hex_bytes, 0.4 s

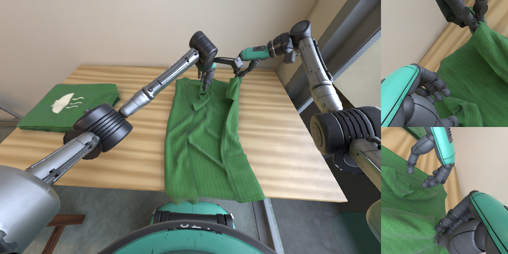R 209 335 514, -20 97 13, -92 -24 31, 0, tips 15 38 125, 22 51 126, 4 49 126, -12 47 122, -28 49 110. L 67 358 475, -8 100 3, -34 0 -94, 32, tips 15 -23 124, 21 -70 125, 4 -70 125, -12 -71 121, -28 -73 109. Base. Head 3 46. Camera 1248, -1 82 57, 100 1 0

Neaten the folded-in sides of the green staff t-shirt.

800800800800800800FFF80080080080080080080080080080080080080080080063C8AC7B08078B8836AB1800800800800800800800800800800800800800800800800800800800800
